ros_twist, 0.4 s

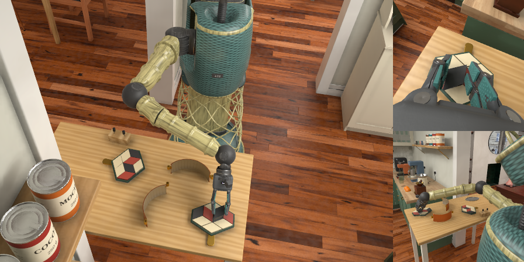R 980 -6 955, 69 -5 -72, -8 -100 -1, 41. Camera 1868 -181 2456, -66 4 -75, -1 100 5

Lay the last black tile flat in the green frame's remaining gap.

twist: {linear: {x: 0.001, y: 0.003, z: -0.015}, angular: {x: 0.00, y: 0.00, z: -0.03}}
gripper: {position: 0.001}
